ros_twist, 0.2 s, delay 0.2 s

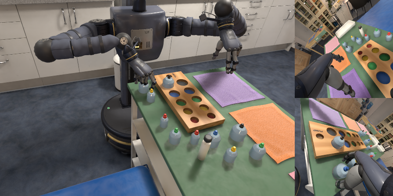R 392 -67 40, 0 0 -100, 71 70 0, 66, tips 15 6 124, 24 87 125, 6 88 125, -10 40 66, -22 39 59. L 523 233 189, 0 0 -100, -100 0 0, 96, tips 15 12 123, 23 -106 124, 6 -106 125, -10 -40 66, -21 -39 60. Base. Camera 1148 -320 600, -73 27 -63, 30 95 5

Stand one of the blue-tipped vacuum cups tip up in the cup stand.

right_twist: {linear: {x: 0.000, y: 0.000, z: 0.000}, angular: {x: 0.00, y: 0.00, z: 0.00}}
right_gripper: {position: 0.061}
right_thumb: {thumb_x: 0.001, thumb_y: 0.016, thumb_z: 0.000}
right_index: {index_x: 0.000, index_y: -0.019, index_z: 0.000}
right_middle: {middle_x: 0.000, middle_y: -0.019, middle_z: 0.000}
right_ring: {ring_x: 0.000, ring_y: 0.000, ring_z: 0.000}
right_little: {little_x: 0.000, little_y: 0.000, little_z: 0.000}
left_twist: {linear: {x: 0.000, y: 0.000, z: 0.000}, angular: {x: 0.00, y: 0.00, z: 0.00}}
left_gripper: {position: 0.096}
left_thumb: {thumb_x: 0.000, thumb_y: 0.000, thumb_z: 0.000}
left_index: {index_x: 0.000, index_y: 0.000, index_z: 0.000}
left_middle: {middle_x: 0.000, middle_y: 0.000, middle_z: 0.000}
left_ring: {ring_x: 0.000, ring_y: 0.000, ring_z: 0.000}
left_little: {little_x: 0.000, little_y: 0.000, little_z: 0.000}
cmd_vel: {linear: {x: 0.000, y: 0.000}, angular: {z: 0.00}}
